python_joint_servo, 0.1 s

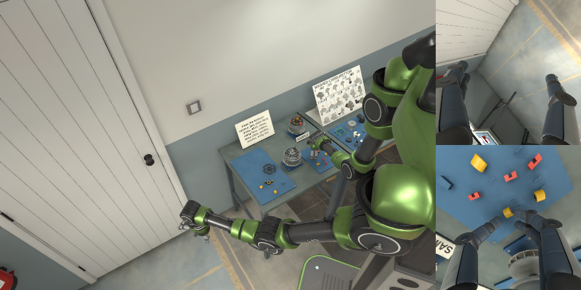R joints 51 0 77 -23 -42 -144, 330 -576 864, 0 0 -100, -26 97 0, 19, tips 0 -19 146, 12 18 147, -12 17 147. L joints 0 38 50 0 -99 0, 727 220 1018, 48 0 -88, -88 0 -48, 126, tips 0 75 145, 12 -74 147, -12 -74 147. Torso joints 833. Base. Camera 211 614 2184, 40 -58 -71, -89 -43 -15
right.servo_j([0.895, 0.008, 1.343, -0.400, -0.733, -2.512])
right.gripper.move(0.019)
right.move_thumb(0.000, -0.019, 0.146)
right.move_index(0.012, 0.018, 0.147)
right.move_middle(-0.012, 0.017, 0.147)
left.servo_j([0.000, 0.657, 0.875, -0.001, -1.730, 0.001])
left.gripper.move(0.126)
left.move_thumb(0.000, 0.075, 0.145)
left.move_index(0.012, -0.074, 0.147)
left.move_middle(-0.012, -0.074, 0.147)
torso.move(0.833)
base.move(0.000, 0.000, 0.000)

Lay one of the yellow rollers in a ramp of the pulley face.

right.servo_j([0.895, 0.020, 1.289, -0.420, -0.693, -2.486])
right.gripper.move(0.020)
right.move_middle(-0.012, 0.018, 0.147)
